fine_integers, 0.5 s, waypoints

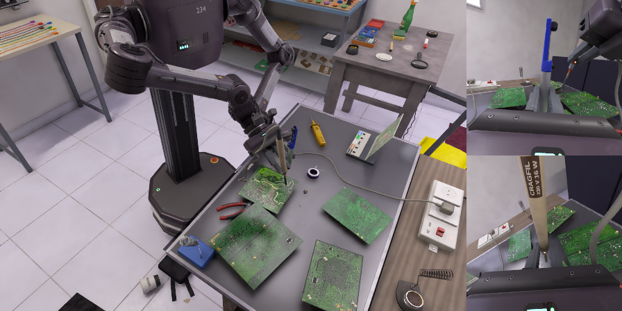R 603 -10 219, 83 7 -55, -8 -96 -26, 17. L 538 95 150, 96 -26 6, -26 -97 1, 18. Base. Camera 994 -490 847, -57 44 -70, 61 79 0
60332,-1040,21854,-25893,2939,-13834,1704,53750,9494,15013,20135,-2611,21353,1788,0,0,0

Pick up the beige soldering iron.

62750,2040,21769,-25968,3256,-14039,0,55709,8247,12725,20193,-2636,21310,0,-12,-1,0
